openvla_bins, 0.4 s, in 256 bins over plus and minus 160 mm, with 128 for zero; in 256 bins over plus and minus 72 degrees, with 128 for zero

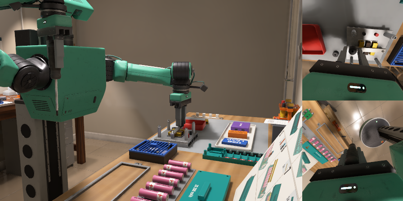R -259 -101 703, 0 99 15, -71 -11 69, 29. L 121 87 1051, 1 99 15, -49 14 -86, 35. Base. Camera 309, -1 -99 -15

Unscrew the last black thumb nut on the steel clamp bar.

128 128 128 128 128 128 0 128 128 128 128 219 141 82 128 128 128
